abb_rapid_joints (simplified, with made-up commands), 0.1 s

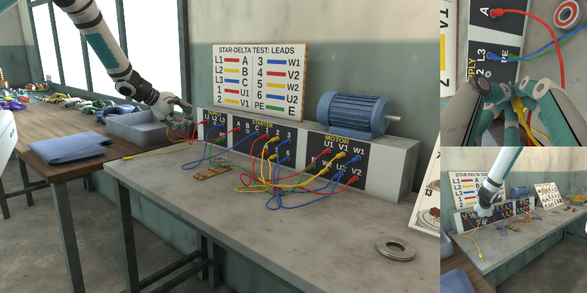R joints -45 47 94 -101 33 -12, 669 413 137, 81 4 -59, -51 57 -65, 8, tips 0 -9 141, 10 -3 146, 10 9 144, -10 9 144, -10 -3 146. Torso joints 701. Camera 290 -667 403, 40 86 -31, 91 -42 -1
MoveAbsJ [-44.6,47.3,94.1,-101.4,32.9,-12.3], v10, fine, tool0;
g_MoveTo 8.0;
Set_thumb [0.0,-8.6,141.4];
Set_index [10.4,-2.9,145.5];
Set_middle [10.3,9.4,143.9];
Set_ring [-9.9,9.1,143.7];
Set_little [-9.8,-2.9,145.7];
Set_torso [701.5];

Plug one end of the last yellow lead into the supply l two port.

MoveAbsJ [-42.1,50.6,92.2,-120.4,30.2,-19.4], v800, fine, tool0;
g_MoveTo 9.6;
Set_thumb [0.0,5.6,131.4];
Set_index [-22.1,7.0,117.8];
Set_middle [-9.3,-12.6,121.3];
Set_ring [9.9,-13.2,121.0];
Set_little [23.8,7.1,116.9];
